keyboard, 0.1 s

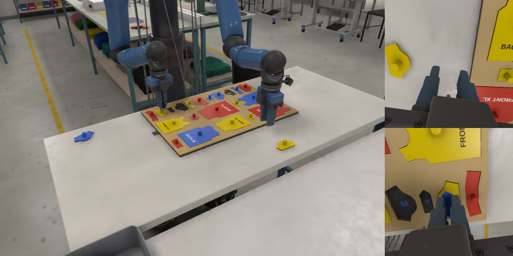R -151 568 1103, -1 100 -1, -85 -1 -53, 11. L 252 569 942, 0 100 0, -36 -1 93, 30. Base. Camera 630, -2 53 85, 100 4 0

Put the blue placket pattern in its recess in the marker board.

R> d9 f2 w8 e2 x11 L> d7 s14
